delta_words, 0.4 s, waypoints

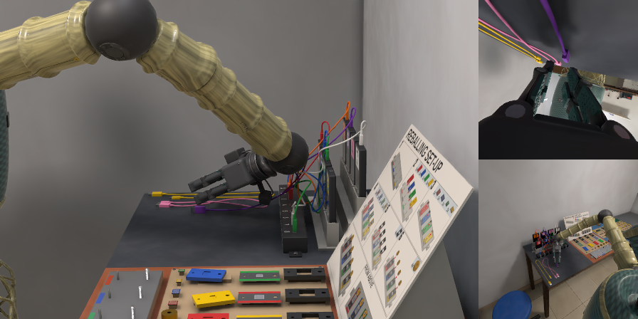R -89 466 1673, -76 44 47, -53 0 -85, 27. Base. Camera 521, -1 23 97, 100 3 0

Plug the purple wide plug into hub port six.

R right 3 down 20 near 3 tipaway 4 cw 4 tipleft 5 B500500500
